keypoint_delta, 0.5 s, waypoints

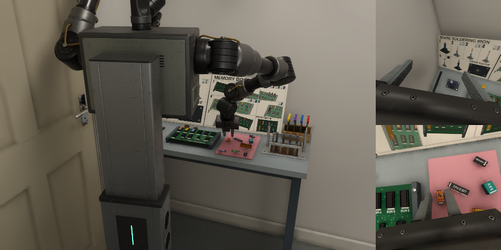R 198 705 1555, 13 87 49, 97 0 -25, 28. L -192 251 1649, -17 60 78, 90 41 -12, 110. Base. Camera 749, 0 39 92, 100 1 0

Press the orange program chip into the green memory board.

R500518500502500501501500500 L500500500501500500501500500 B500500500
